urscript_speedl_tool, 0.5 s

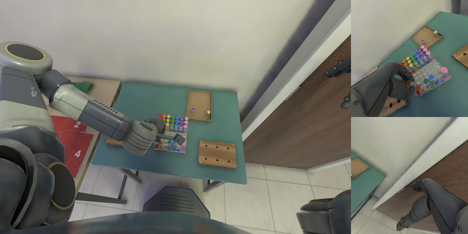R 466 336 298, 0 100 0, 12 0 99, 96, tips 15 -12 123, 21 106 124, 4 106 125, -13 107 122, -28 104 102. L -66 576 251, -1 100 -7, -12 -7 -99, 8, tips 14 -36 124, 24 -59 125, 6 -60 125, -10 -43 56, -22 -42 51. Base. Head 7 59. Camera 1546, 0 86 51, 100 0 0

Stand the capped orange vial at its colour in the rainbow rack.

speedl(in_tool([0.000, 0.000, 0.000, 0.00, 0.00, 0.00]), a=5) # right
rq_move(0) # right
set_thumb([0.000, 0.000, 0.000]) # right
set_index([0.000, 0.000, 0.000]) # right
set_middle([0.000, 0.000, 0.000]) # right
set_ring([0.000, 0.000, 0.000]) # right
set_little([0.000, 0.000, 0.000]) # right
speedl(in_tool([0.000, 0.018, 0.056, 0.03, -0.01, 0.00]), a=5) # left
rq_move(255) # left
set_thumb([0.000, 0.000, 0.000]) # left
set_index([0.000, 0.000, 0.000]) # left
set_middle([0.000, 0.000, 0.000]) # left
set_ring([0.000, 0.000, 0.000]) # left
set_little([0.000, 0.000, 0.000]) # left
set_base([0.000, 0.000, 0.000])
set_head([0.00, 0.00])
